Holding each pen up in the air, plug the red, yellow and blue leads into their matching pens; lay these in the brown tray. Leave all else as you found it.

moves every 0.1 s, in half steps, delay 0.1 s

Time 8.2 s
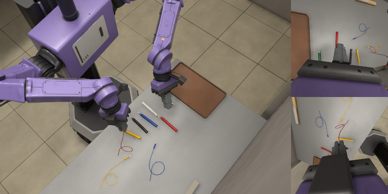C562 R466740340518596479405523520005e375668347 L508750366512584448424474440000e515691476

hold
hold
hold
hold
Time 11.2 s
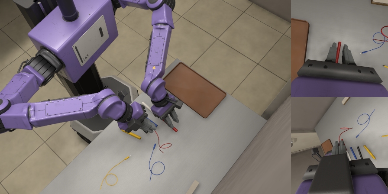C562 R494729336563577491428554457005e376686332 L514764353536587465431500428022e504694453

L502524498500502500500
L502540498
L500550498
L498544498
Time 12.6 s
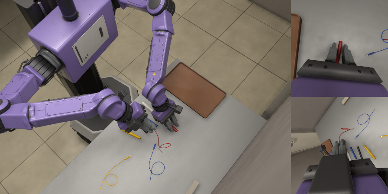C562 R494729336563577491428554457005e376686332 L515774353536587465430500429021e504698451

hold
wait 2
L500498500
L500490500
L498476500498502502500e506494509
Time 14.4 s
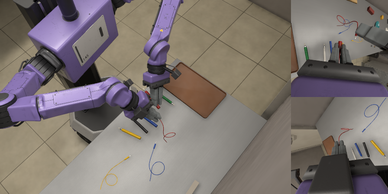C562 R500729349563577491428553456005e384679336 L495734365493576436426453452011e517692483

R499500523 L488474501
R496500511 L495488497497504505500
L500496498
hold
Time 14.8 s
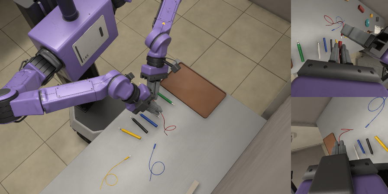C562 R500729353563577491428554456005e384678337 L493730365486573433428446457011e518693484

hold
hold
hold
hold
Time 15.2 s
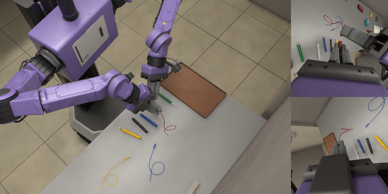C562 R500729353563577491428554456005e384678337 L493730365486573433428446457011e518693484

hold
hold
hold
hold
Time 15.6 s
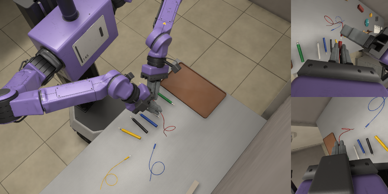C562 R500729353563577491428554456005e384678337 L493730365486573433428446457011e518693484

hold
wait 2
R498500502
R497500505498502498500
R497500507
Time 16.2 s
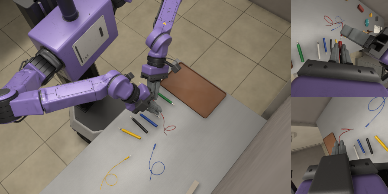C562 R499729353563577491428554456005e384678337 L493730365486573433428446457011e518693484

R496498509
R496500509
R496500509502500502500
R494500510
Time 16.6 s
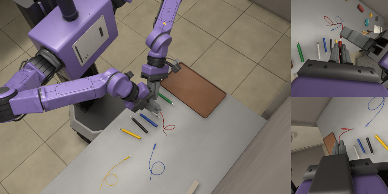C562 R499729354563577490428554456005e384677337 L493730365486573433428446457011e518693484

R494500512
R494500510e497504497
hold
hold
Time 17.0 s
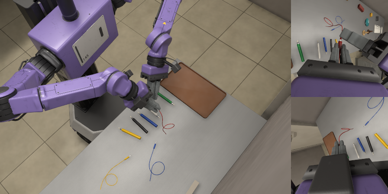C562 R498729356563577490427554457005e384677337 L493730366485573434428446457011e518693484

hold
hold
hold
hold
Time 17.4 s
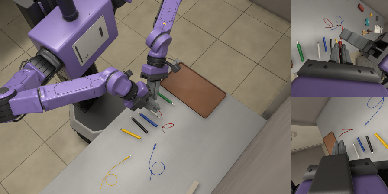C562 R498729356563577490427554457005e384677337 L493730365485573434428446457011e518693484

hold
R497500507
R496500509
R495500513
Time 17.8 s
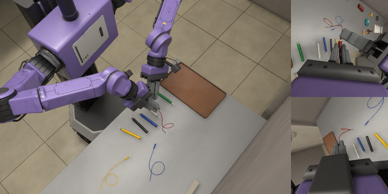C562 R498729356563577490427554457005e383677337 L493730365485573434428446457011e518693484

R493500514502498502500
R493500514
R493500514
hold
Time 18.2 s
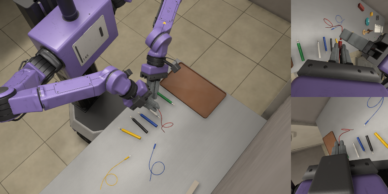C562 R497729357563577490427554457005e383677337 L492730366485574434428446457011e518693484

hold
R499500504
R500498502
R503498497500500500500
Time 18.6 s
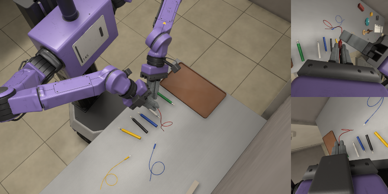C562 R497729357563577490427553457005e383677337 L492730366485573434428446457011e518693484

R503498495
R503500495500500498500
R503500495
hold
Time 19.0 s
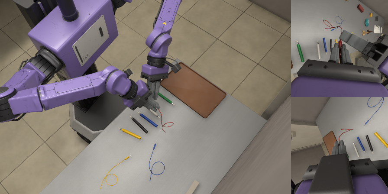C562 R498729356563577491428554457005e383677337 L493730365486573433428446457011e518693484

hold
hold
R502500498498500500531
hold
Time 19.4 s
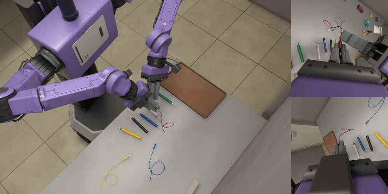C562 R498729356563577491428554457006e383677337 L493730365486573433428446457011e518693484

hold
hold
R500498500
R496494501
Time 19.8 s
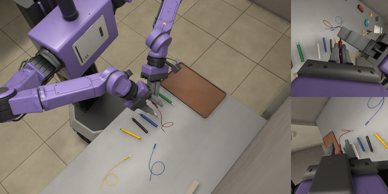C562 R498729356563577490428554456036e383677337 L493730365486573433428446457011e518693484

R492488500 L502500502
R485480497500502500500 L510500506502498498500
R478476495502504502500 L522500516505496495500
R473480490503508505500 L544500531510492488500
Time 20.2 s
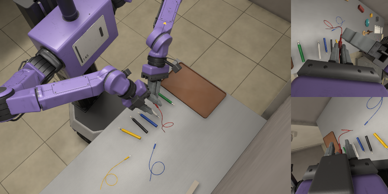C562 R496726355563577490427554457036e381677338 L494730366487574434428447455011e518692485

R470490484506514509500 L568502548514488482500e499488533
R470508478509522514500e493496504 L592504563519486477500e499488541
R473524471512530518500e503494505 L609504574523482474500e496486546
R474538467513534522500e512492508 L616502578524482472500
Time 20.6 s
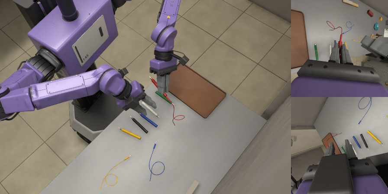C562 R490728351554583486418549472036e379676338 L511730378504582442426464443011e518690492

R472542465514536524500 L619502582524480472500
R471542463514538524500 L617502582524482470500
R470542466514538524500 L617500582524482470500
R472542465511538522500 L607500576524482472500
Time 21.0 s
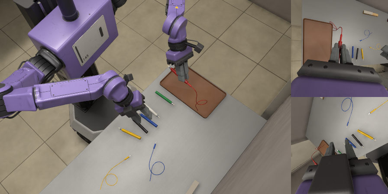C562 R486734345540590483408540493036e381674340 L530731390522586454428483433011e516688499

R472544465509540523500 L595500567521484477500e496496519
R471542463507540523500 L571500550516488482500
R471542463505540521500e529490510 L549500534510492488500
R472540465503540522500e531492509 L524500517
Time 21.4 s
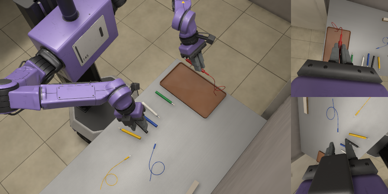C562 R480743338521596480405525520036e386672342 L544731400536587465432499427011e516687502

R470542466503542522500 L510500506503498497500
R470542466503542522500 L502500502
R470540466501540520500
R472540465499540521500
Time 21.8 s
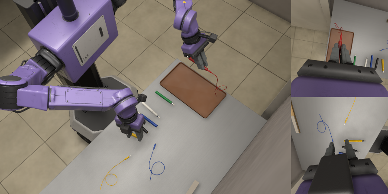C562 R474750332503598479411512544036e392670344 L545731401537587467433500426011e516687502

R472540465496540519500e542498513
R470540466492540520500e544502513
R470540466492540520500e550496523
R470538466490540521500e562490539
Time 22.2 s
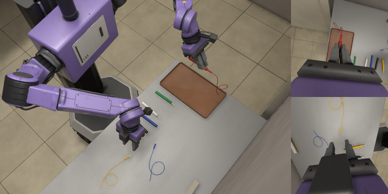C562 R470757327487596477422505562036e400670347 L545731401537587467433500426011e516687502

R472536467490540519500e569488550
R475534471489538517500e568494548
R478528474491532514500e561500542
R483520479494524512500e548504530
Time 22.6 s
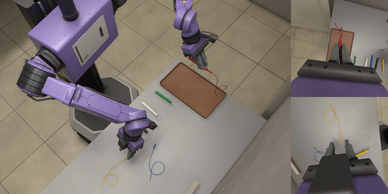C562 R465763321470592477440501580036e412669355 L545731401537587467433500426011e516687502

R489514486496516509500e533504521
R494506493e519502512
hold
hold
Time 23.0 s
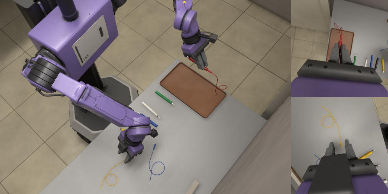C562 R464765320466591477444500583036e416669358 L545731401537587467433500426011e516687502

hold
R498512500500500500486 L498508500
R498524500e512504508 L497522503
R496542501500498500500e523508513 L493544506
R498550500e531512518 L490566510
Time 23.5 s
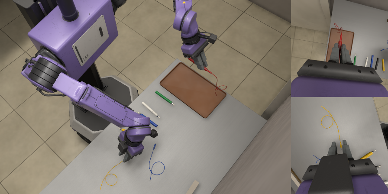C562 R463768320466591477444500583022e418670359 L544734401537587467433500426011e516688503

R498546502e530512516 L484588518
R500532502e523508513 L477604524
R500514500e512504510 L471610527500502500500
R500506500e505502505 L469608527
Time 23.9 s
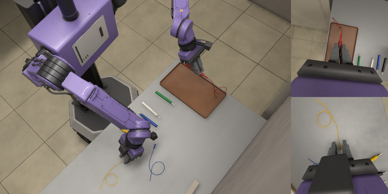C562 R463775320466591477443500582022e423672361 L541751404537587467432500426011e518693506

Re500500502 L472602523
L477594517
L486576511
L492556508
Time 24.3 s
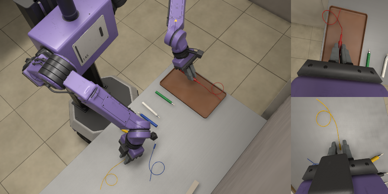C562 R463775320466591477443500582022e423672361 L537768408537587466432500427011e520699507

L497536505
L498518500
hold
L500502500
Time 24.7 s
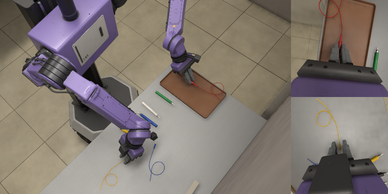C562 R463775320466591477443500582022e423672361 L536773409537587466432500427011e521700507

L500502500
hold
hold
R500500500
hold
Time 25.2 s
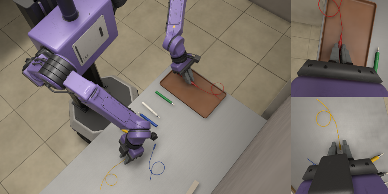C562 R463775320466591477443500582022e423672361 L536773408537587466432500427011e521700507

R500498500
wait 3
R500500500500500500478 L500498500500500500511
hold
L500500500
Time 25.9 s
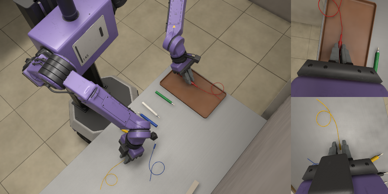C562 R463774320466591477443500582005e423672361 L536773408537587466432500427022e521700507

hold
L500500500
R498494500 L500494500e501506504
R498484500 L500486500
R500470500501496496500 L500474500
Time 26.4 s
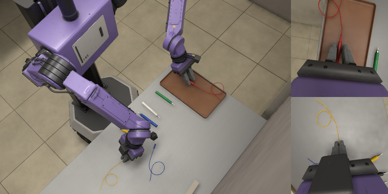C562 R463774320466591477443500582005e423671362 L536772408536587466432500427022e521701507

R502458500503490493500 L498462498
R503450497504480489500 L490456490498498500500
R505446497503474487500 L479456480
R505448497504468483500 L462464459498494500500
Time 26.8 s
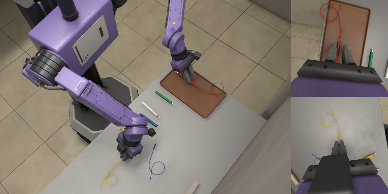C562 R464764320476594475434503575005e416666362 L534765406537587466433499426022e520697507

R507450496506464480500e422470483 L446476442500492500500e495470433
R507452494505460478500e417476478 L430488426500490500500e493470407
R507452494503460479500e417482478 L421498415498490500500e488474394
R507452496501460479500e418486482 L416502410498490502500e478474386
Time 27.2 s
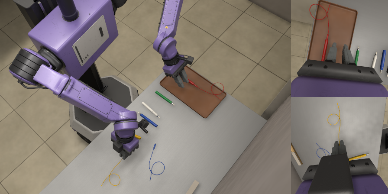C562 R465757319492596474420510559005e402661359 L524762395538587468437499423022e518692492

R508450498499460480500e420490481 L414504409497490503500e472478383
R508450498497460478500e420496481 L414502409497490503500e464482385
R509450496495460479500e419502479 L414502409496490501500e456488387
R508452492495460479500 L414502409498490500500e448496389
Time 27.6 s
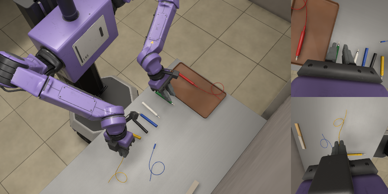C562 R467747318514595473409523535005e388660356 L507763377540587469443497418022e512688472

R508454488493460479500 L414502409498490500500e443502392
R508458482491462479500 L414502409496490501500e436506398
R508462474489462478500e425540458 L414504411497490503500e431512403
R509464469487462478500e418568436 L414504411497490503500e425518406
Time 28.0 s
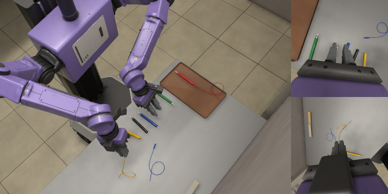C562 R468739315533591473408536511005e374664351 L492764361541587471448496415022e501689453

R508464463485462479500e417590424 L414504411496490501500e421526411
R506466462485464479500e425600431 L422502417496490501500e423528423
R506466462485464479500e436598445 L433502429498492500500e430530436
R507468468485468479500e451592456 L454500449498494500500e449528456
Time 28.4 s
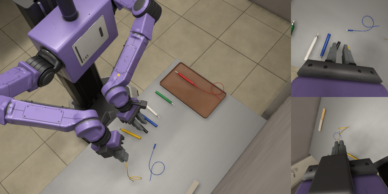C562 R469734309548584474412547489005e361681339 L479764348542587473453495412022e487694439

R506472474486472483500e463582465 L470500468498496500500e471526472
R506480480491480486500e476564475 L486500485
R503486487494486491500e486546483
R503492493
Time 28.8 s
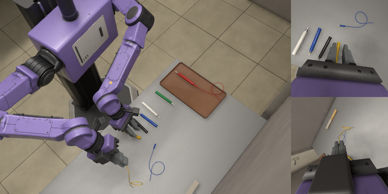C562 R470730305559577477420553474005e356693334 L475764344542587473455494411022e483697435

hold
hold
hold
hold
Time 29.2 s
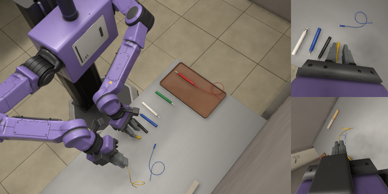C562 R470729305560577477420554473005e355694333 L475764344542586473455494411022e483697435

hold
hold
hold
hold
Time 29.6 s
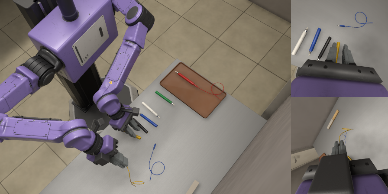C562 R470729305560577477420554473005e355694333 L475764344542586473455494411022e483697435

R500500500
hold
hold
hold
L502510500
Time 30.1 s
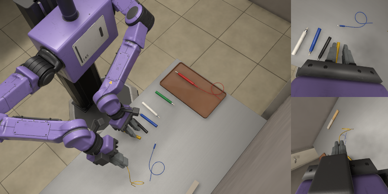C562 R470730305560577477420554473005e355694333 L475764344542586473455494411022e483697435

L502524500
L502540500
L502550500e506532492
L500544500e511536495
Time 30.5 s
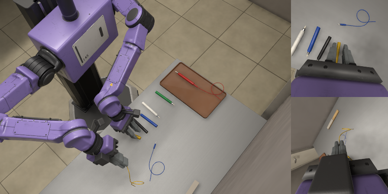C562 R470730305560577477420554473005e355694333 L475771344542587473455494411022e483700434

L500532500e511532495
Le508518500
hold
hold
